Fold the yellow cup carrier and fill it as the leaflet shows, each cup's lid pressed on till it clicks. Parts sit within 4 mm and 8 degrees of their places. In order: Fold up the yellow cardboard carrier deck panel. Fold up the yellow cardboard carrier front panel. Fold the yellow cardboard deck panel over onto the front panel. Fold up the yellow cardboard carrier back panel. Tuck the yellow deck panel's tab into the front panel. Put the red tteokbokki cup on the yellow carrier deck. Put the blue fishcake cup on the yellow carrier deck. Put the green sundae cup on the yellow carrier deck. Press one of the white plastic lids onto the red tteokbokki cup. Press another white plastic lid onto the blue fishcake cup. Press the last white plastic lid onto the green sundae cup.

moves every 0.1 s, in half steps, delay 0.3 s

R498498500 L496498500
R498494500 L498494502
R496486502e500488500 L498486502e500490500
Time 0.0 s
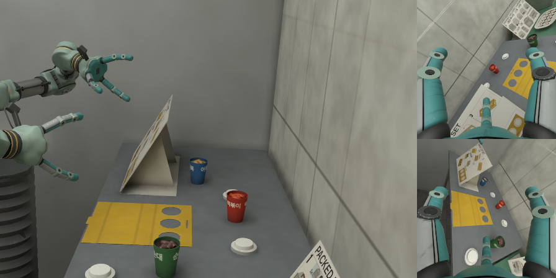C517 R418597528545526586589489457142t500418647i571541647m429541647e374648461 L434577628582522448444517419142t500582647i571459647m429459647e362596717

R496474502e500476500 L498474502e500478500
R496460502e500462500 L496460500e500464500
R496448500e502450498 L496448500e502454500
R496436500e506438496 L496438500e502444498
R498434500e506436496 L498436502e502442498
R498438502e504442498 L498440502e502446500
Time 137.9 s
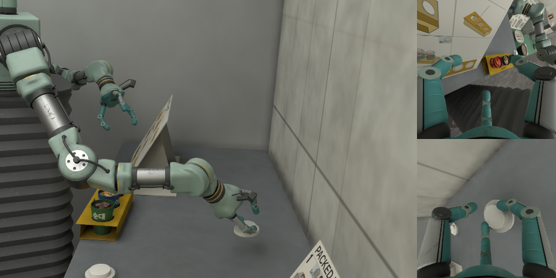C517 R536651556565564541446577466044t500473645i528514646m472513646e427611531 L430617669546557432521419445098t500557647i549472647m451472647e349603749

R396472555500478500500
R387472560500476500500e434510463
R383474564502474500500
R383476564502472500500
R385478564502466500500
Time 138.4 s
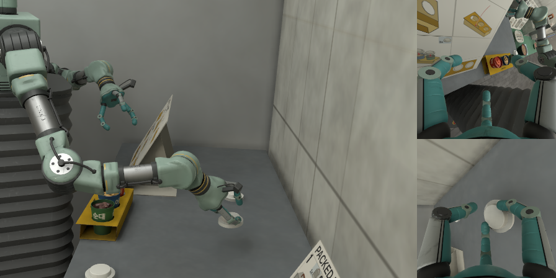C517 R521647565560564548451577459044t500473645i528514646m472513646e414613522 L430617669546557432521419445098t500557647i549472647m451472647e349603749

R387478562500460500500
R389480561500456500500
R389482561500454500500
R389484561502452500500e482484478
R389484561502452502500e486486482
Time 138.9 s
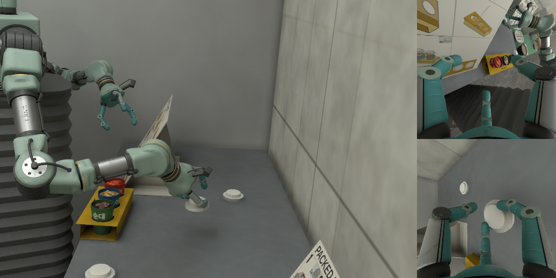C517 R497643578547564561461577449044t500473645i528514646m472513646e403611515 L430617669546557432521419445098t500557647i549472647m451472647e349603749

R389486561502452502500
R389486561500454500500
R387490562500460500500
R385490564500468500500
R383492564502472500500
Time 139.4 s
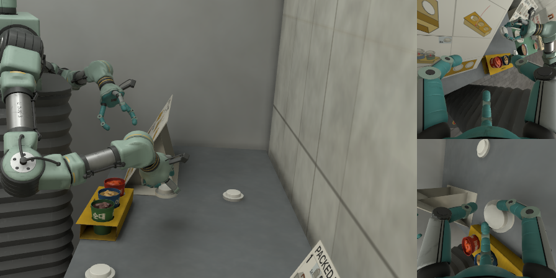C517 R473640591524564573480577439044t500473645i528514646m472513646e399608510 L430617669546557432521419445098t500557647i549472647m451472647e349602749

R383494564502474500500
R389496561502474500500e485516508
R397496557500476500500e491518513
R417498545500480500500
R436498535500484502500
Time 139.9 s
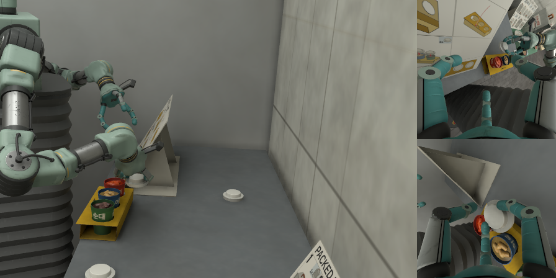C517 R449639605507564577495577437044t500473645i528514646m472513646e395608510 L430617669546557432521419445098t500557647i549472647m451472647e349603749

R460498520500490502500
hold
hold
hold
hold
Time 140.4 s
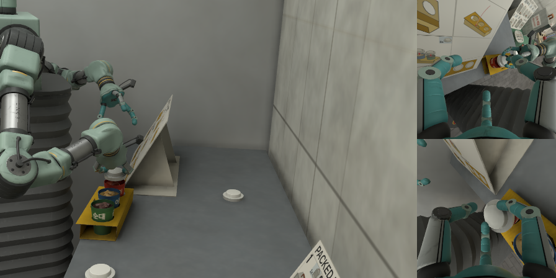C517 R434639613497564577502577436044t500473645i528513646m472513646e394611511 L430617669546557432521419445098t500557647i549472647m451472647e349602749

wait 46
R500506500498500500500
R500516500496500500500
R502522500
R500522498496500500500
R500520498
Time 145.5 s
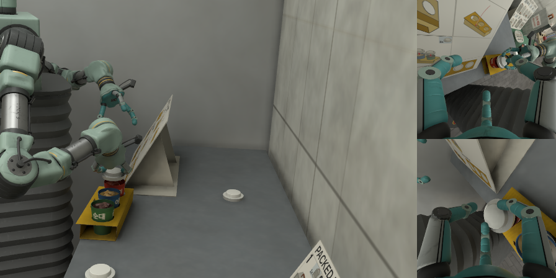C517 R434640613497565576502576436045t500473645i529514646m471513646e395611511 L430617669546557432521419445098t500557647i549472647m451472647e349603749

R498518498
R498518500
R496522498
R496526496m508499498
R496526496
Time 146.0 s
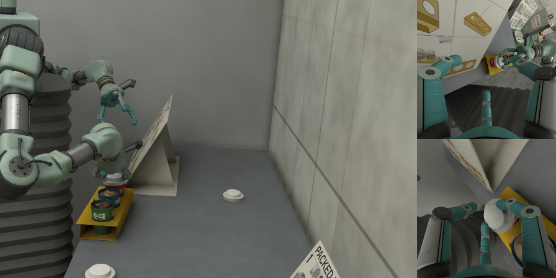C517 R434645613497566575502575434045t500473645i529510645m470513646e394612512 L430617669546557432521419445098t500557647i549472647m451472647e349602749

R496530496
R496534496
R496538496
R496540496
R496536498i492511502
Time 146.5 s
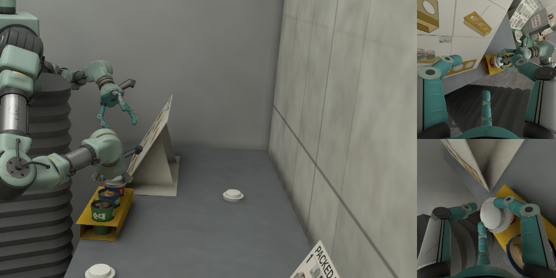C517 R435649612497565576503576435043t500473645i530504643m471504643e392612512 L429617669546557432520419445098t500557647i549472647m451472647e349602749

R496528500
R496512504
R495498508
R495484510
R495474510
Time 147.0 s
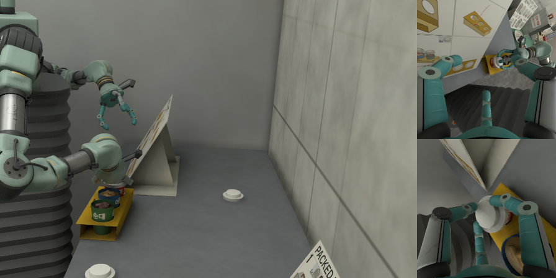C517 R435650611498565576503576435043t500473645i530497641m470497641e392612512 L429617669546557432520419445098t500557647i549472647m451472647e349603749

R495470508e510502503
R495470506
R496476504
hold
hold
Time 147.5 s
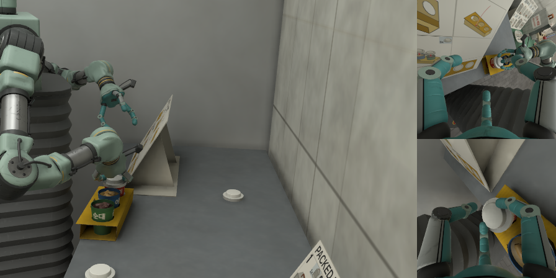C517 R434646613497566575502575434046t500473645i530512646m471513646e394612512 L430617669546557432521419445098t500557647i549472647m451472647e349603749

hold
hold
Ri492499498
hold
hold
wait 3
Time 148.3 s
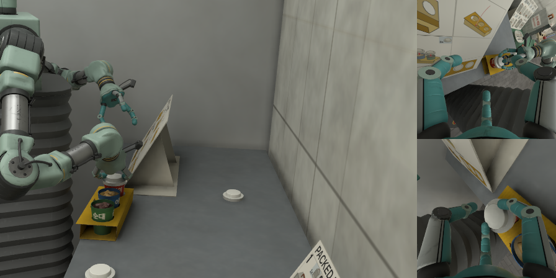C517 R434644613497566575502575434046t500473645i530514646m471514646e394612512 L430617669546557432521419445098t500557647i549472647m451472647e349603749

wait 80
R500496500
hold
R500496502
R500498502
R500500502
R498502500
R498504500
R498504500
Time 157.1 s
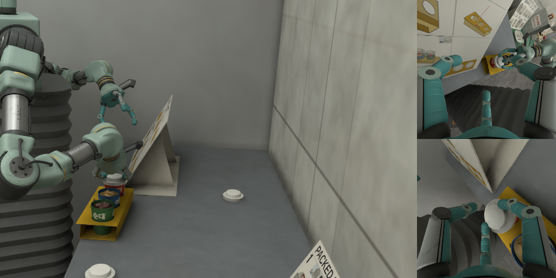C517 R435644613497566575502575434046t500473645i530514646m471514646e395612512 L430617669546557432521419445098t500557647i549472647m451472647e349603749

hold
hold
hold
hold
hold
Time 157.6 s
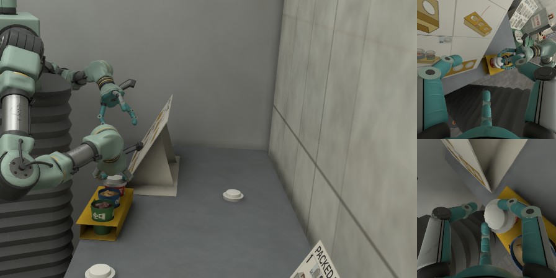C517 R435645613497566575502575434046t500473645i530514646m471514646e394612513 L430617669546557432521419445098t500557647i549472647m451472647e349603749

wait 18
R496496500
R496494500t500495501i496501499m503501499
Rt500488501i504506500m496505500
R498488498t500483501i509508500m490508500
R499474492t500486501i510508500m490507500
R500456482i507505500
R507444471i503502500m497502500
R521440458500502500500
R540448442500508500500
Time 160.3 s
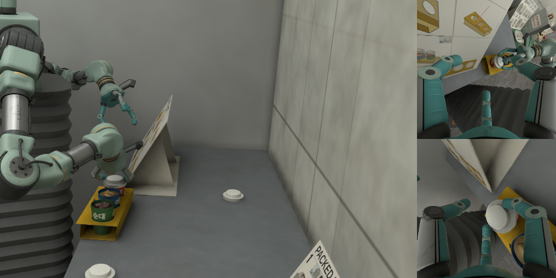C517 R435643613497566575502575434073t500455647i538522647m462522646e395610511 L430617669546557432521419445098t500557647i549472647m451472647e349603749

R558460430502516500500e489462469
R575468420502522500500e485468474
R589472417502524498500e492474481
R604474429500524498500e519478490
R618478448500524498500e544488503
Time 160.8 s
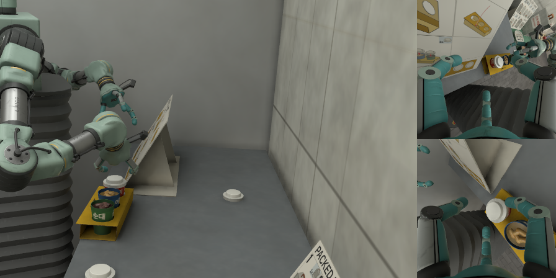C517 R442633602501566575498575434076t500454647i540523647m460523646e395602504 L430617669546557432521419445098t500557647i549472647m451472647e349603749

R630480474500528498500e564498519
R633484494500530500500e573508530
R633488512500532500500
R632492524500532498500
R629496536500532498500
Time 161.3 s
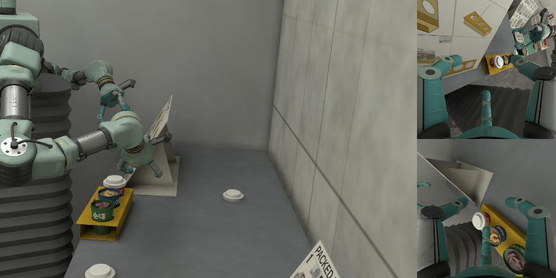C517 R466628590515565575487576436076t500454647i540523647m460523646e403599505 L430617669546557432521419445098t500557647i549472647m451472647e349603749

R626498544500534498500
R623504555502536498500e579540589
R618512565500538498500e574546600
R608522578500536498500e568548612
R599530587500532498500e564544619
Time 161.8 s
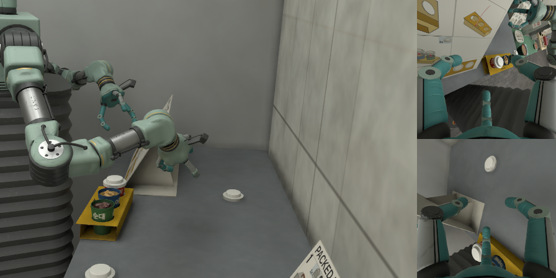C517 R495628595532565569473576441076t500454647i540523647m460523646e420604518 L430617669546557432521419445098t500557647i549472647m451472647e349603749

R586540598500528498500
R573550604500524498500
R557560611500522498500
R544566615500520498500
R528568612500518498500
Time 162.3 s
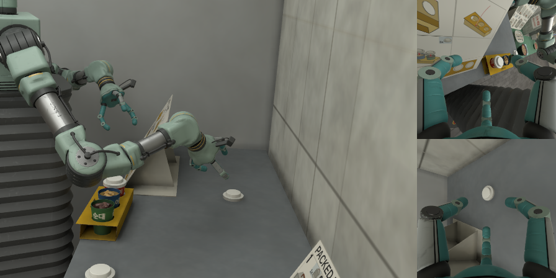C517 R518634612547564561460577450076t500454647i540523647m460523646e433613541 L430617669546557432521419445098t500557647i549472647m451472647e349602749

R517564606500516498500
R507554587500514498500
R501542566500510498500
R500526540
hold
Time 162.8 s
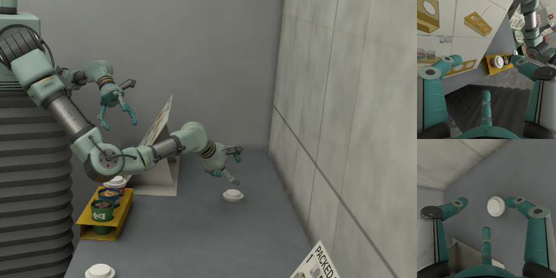C517 R527648634555564554454577456076t500454647i540523647m460523646e435620565 L430617669546557432521419445098t500557647i549472647m451472647e349602749

hold
hold
hold
hold
hold
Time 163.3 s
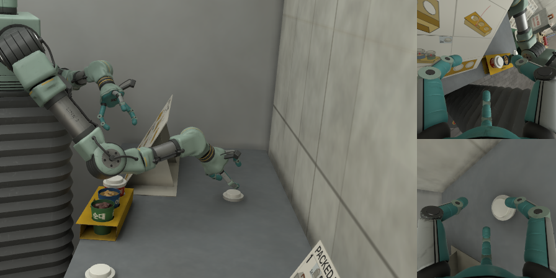C517 R527652641557563552453578457076t500454647i540523647m460523646e435621571 L430617669546557432521419445098t500557647i549472647m451472647e349602749

R498498498
hold
R498498496500502500500
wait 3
R504510502
R509526507
R517540512
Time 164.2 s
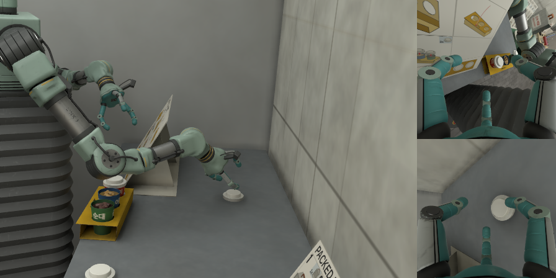C517 R527653641558563552453577458076t500454647i540523647m460523646e435621571 L430617669546557432521419445098t500557647i549472647m451472647e349602749

R520544516
R520542516
R518534516
R511520509
hold
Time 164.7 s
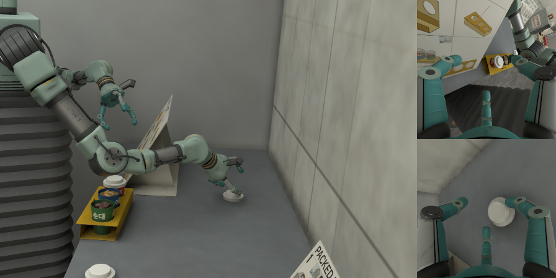C517 R531660643557563552453577458076t500454647i540523647m460523646e436620576 L430617669546557432521419445098t500557647i549472647m451472647e349603749

hold
hold
R498500500t500504500i496498500m504498500
R500502500t500512500i490494500m510494500
R500502500t500512500i490494500m510494500
R500502500t500513500i490494500m510494500
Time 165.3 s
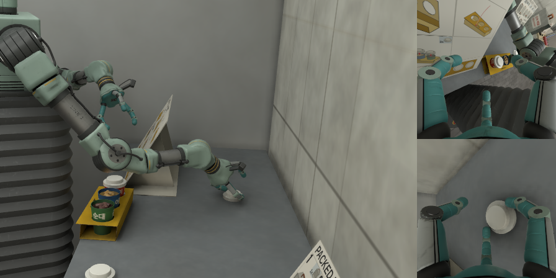C517 R533663645558563552453577458075t500454647i539523647m461522646e437619579 L430617669546557432520419445098t500557647i549472647m451472647e349603749

R498502500t500506500i491495500m509495500
R498502500t500506500i500501500m500501500
Rt500502499i496499499m503500499
Rt500505498i492497497m508498497
R498492500m508497498
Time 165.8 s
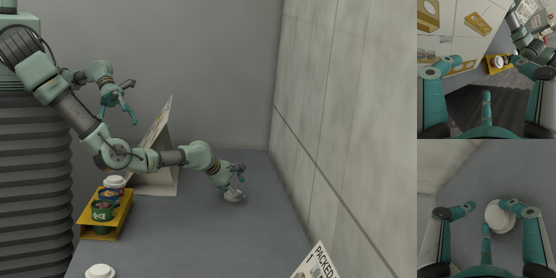C517 R533665645558563552453577458049t500470647i530516647m470515647e437619580 L430617669546557432521419445098t500557647i549472647m451472647e349602749

R498480500
R498456498i492498498e504496496
R498438498e507494493
R498430498
R498434498
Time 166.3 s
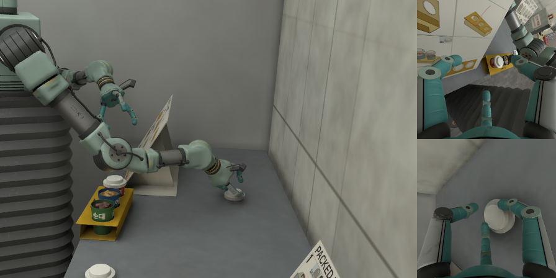C517 R533662645557563552453577458044t500475645i529514646m471514646e437619580 L430617669546557432521419445098t500557647i549472647m451472647e349603749

R498454498e516486486
R498474500
hold
hold
hold
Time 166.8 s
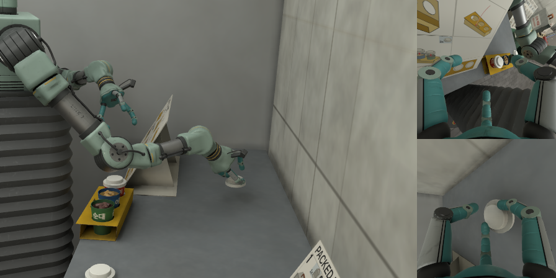C517 R533652645558563552453577458044t500475645i529514646m471514646e439617576 L430617669546557432520419445098t500557647i549472647m451472647e349603749

hold
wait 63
R481484490500496500500
R462470480500494500500
R434454463500490500500
R413446452500488500500
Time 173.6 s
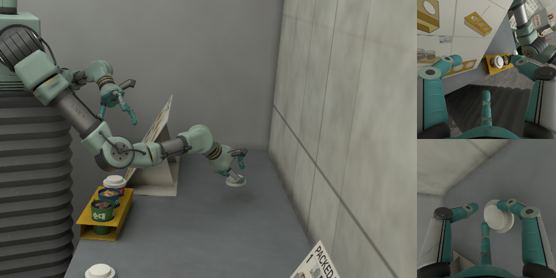C517 R533651645557563552453577458043t500475645i528514646m471514646e439617575 L430617669546557432521419445098t500557647i549472647m451472647e349603749

R396446443500488500500
R386450438500486500500
R380458435500484500500e449504392
R378464435500480500500e445498392
R376472434500476502500
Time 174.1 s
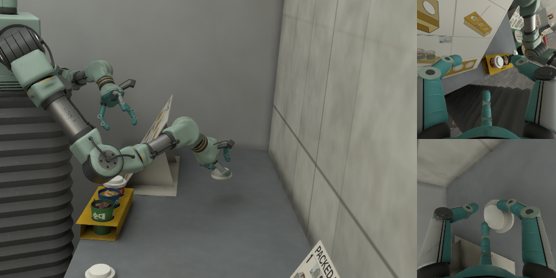C517 R515641635554563556457578454043t500475645i528514646m471514646e432620556 L429617669546557432520419445098t500557647i549472647m451472647e349603749

R374480432500470502500
R375486430502468500500
R375492430502466500500
R375496432502466500500
R374498432500466500500
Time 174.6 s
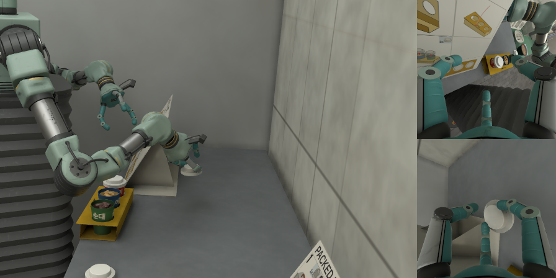C517 R490636622543563564465577447043t500475645i528514646m471514646e420617532 L430617669546557432521419445098t500557647i549472647m451472647e349603749

R375500432500470500500e422442405
R374502432500474500500e415440412
R374504434500478502500e406442422
R376506434500482502500e401438429
R382508439500484500500
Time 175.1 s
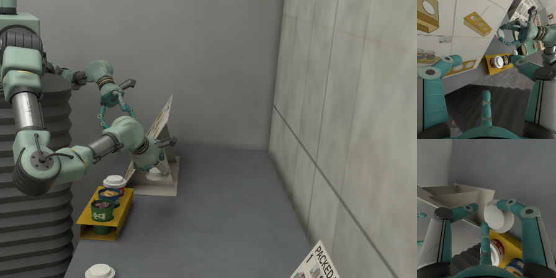C517 R463636607528563572478578441043t500475645i528514646m471514646e403606510 L430617669546557432521419445098t500557647i549472647m451472647e349603749

R390510442500486500500
R409510452500488500500
R429508464500490500500
R458504479
R479502490
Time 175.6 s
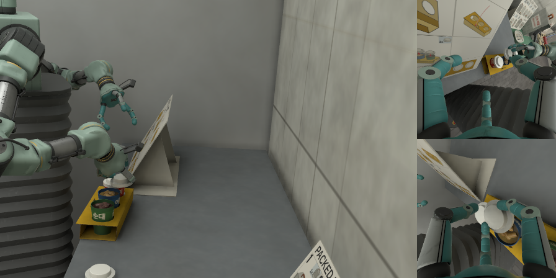C517 R439639595519563575484577439043t500475645i528514646m471514646e382594498 L430617669546557432521419445098t500557647i549472647m451472647e349602749

hold
hold
hold
hold
hold
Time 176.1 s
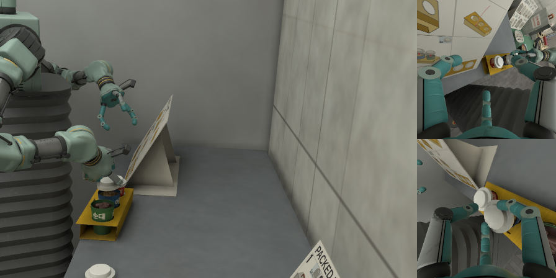C517 R434639592518563575486577438043t500475645i528514646m471514646e377590496 L430617669546557432521419445098t500557647i549472647m451472647e349602749

hold
R496498502
hold
hold
hold
hold
hold
hold
Rm508499498
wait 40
R502506500498500502500
R504514498495500506500
R506520499
R504520498498500504500
R500518498
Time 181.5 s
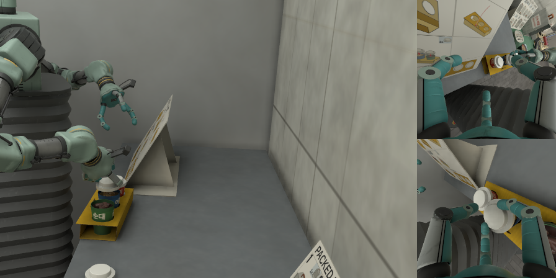C517 R434641592517564575485577438045t500475645i529514646m470514646e378591496 L430617669546557432521419445098t500557647i549472647m451472647e349602749

R498516500
R496518498
R498520498
R496522498
R496526496
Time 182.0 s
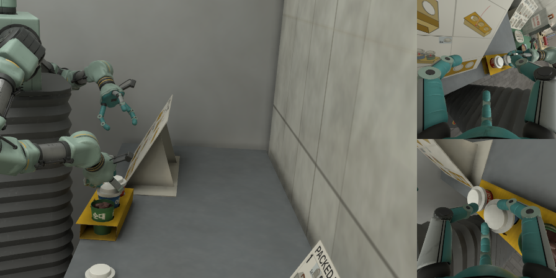C517 R435645592515565574484576437045t500475645i529514646m470514646e380592497 L430617669546557432521419445098t500557647i549472647m451472647e349602749

R496530496
R496534496
R496538496
R496540496
R496536498i493511502
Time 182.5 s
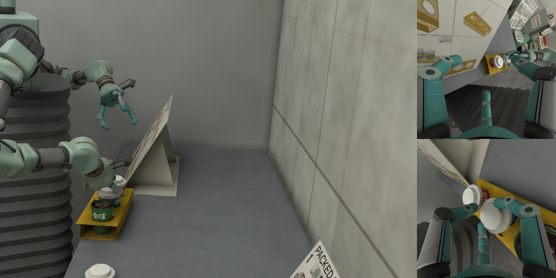C517 R435649591516565574485576437041t500475645i529504643m469505644e379593497 L429617669546557432520419445098t500557647i549472647m451472647e349602749

R496528502
R498512504
R497498506
R499484508
R499474510i493514503
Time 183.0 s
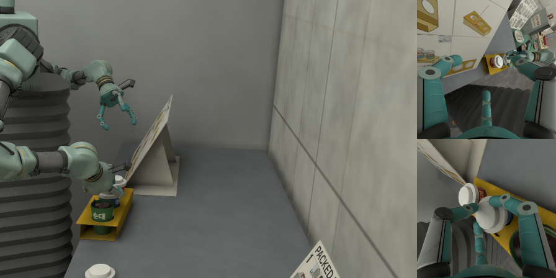C517 R435650590516564575485576437041t500475645i529497641m469498641e378594497 L429617669546557432520419445098t500557647i549472647m451472647e349602749

R499470508
R497470506
R496476504
R496484502i492500498
hold
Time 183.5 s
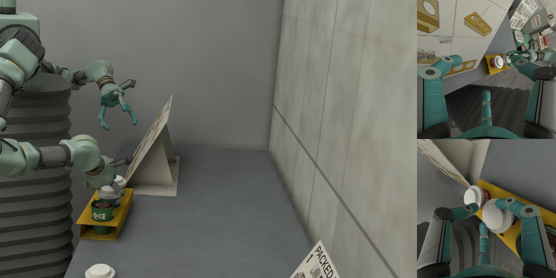C517 R435646592516565574484576437044t500475645i530513646m470513646e380592497 L430617669546557432521419445098t500557647i549472647m451472647e349602749

hold
hold
hold
hold
hold
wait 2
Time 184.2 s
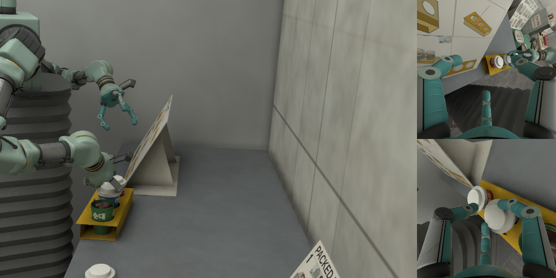C517 R435644592515565574484576437045t500475645i530514647m470514646e380592496 L430617669546557432521419445098t500557647i549472647m451472647e349602749

hold
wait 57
R498486500
R498478500
R498472500
R496474500
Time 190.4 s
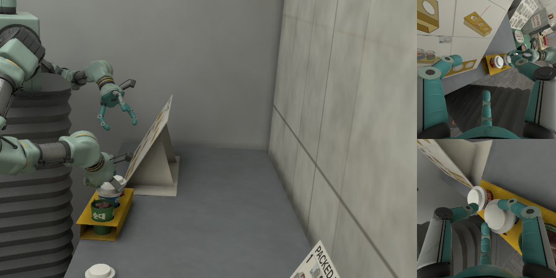C517 R435644592516565574484576437045t500475645i530514647m470514646e380592496 L430617669546557432521419445098t500557647i549472647m451472647e349602749

R496480500
hold
hold
hold
hold
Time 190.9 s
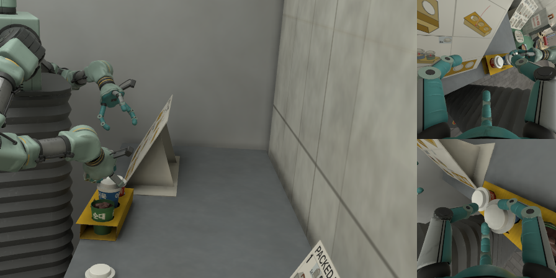C517 R435640592516565574484576437045t500475645i530514647m470514646e380590495 L430617669546557432521419445098t500557647i549472647m451472647e349602749

hold
hold
hold
hold
hold
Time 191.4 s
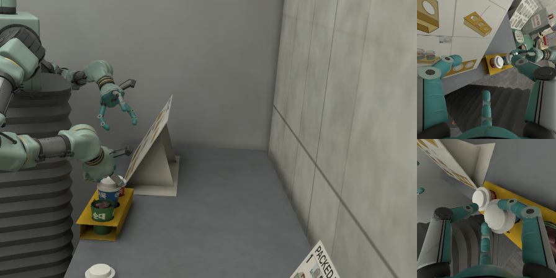C517 R435640592515565574484576437045t500475645i530514647m470514646e380590495 L430617669546557432521419445098t500557647i549472647m451472647e349602749

hold
hold
hold
hold
hold
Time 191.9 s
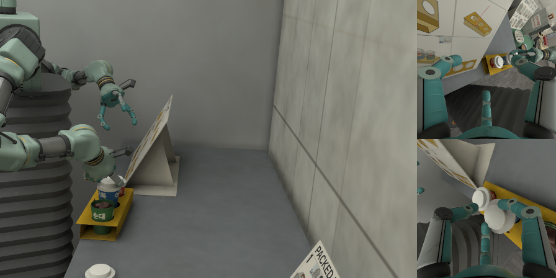C517 R435640592516565574484576437045t500475645i530514647m470514646e380590495 L430617669546557432521419445098t500557647i549472647m451472647e349602749

hold
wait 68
R500504500
R500514502500500498500
R500518502
R498520500
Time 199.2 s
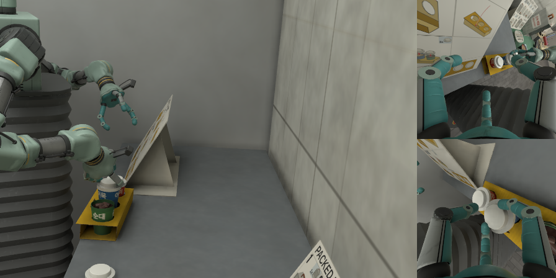C517 R435640592516565574484576437045t500475645i530514647m470514646e380590496 L430617669546557432521419445098t500557647i549472647m451472647e349602749

R498516500
R498516500
R498518500
R498520498
R496522496
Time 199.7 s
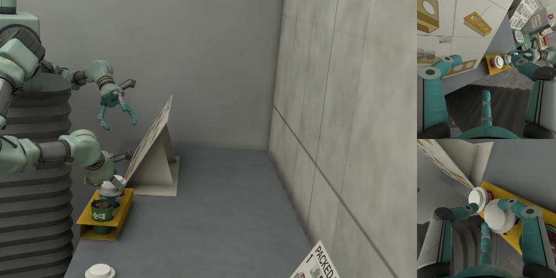C517 R435644592516565574484576437045t500475645i530514647m470514646e380592497 L430617669546557432521419445098t500557647i549472647m451472647e349602749

R495526493
R496530496
R496534496
R496538496
R496540496
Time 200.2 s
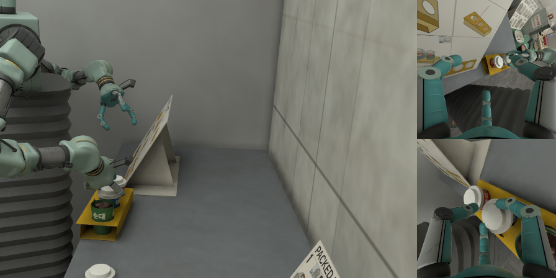C517 R435648591516565575485576437042t500475645i529508644m469508645e379593497 L429617669546557432520419445098t500557647i549472647m451472647e349602749

R496536498
R498530500i493514503
R498514504
R499498506
R499482508m508516504
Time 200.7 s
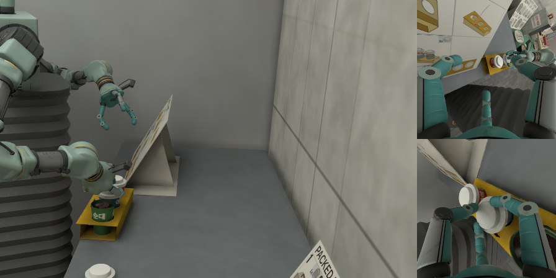C517 R435651590517564575486577438041t500475645i529497641m469497641e378594497 L429617669546557432520419445098t500557647i549472647m451472647e349602749

R499472510
R499468508
R497468506m509506500
R498476504
R496484502m508499498
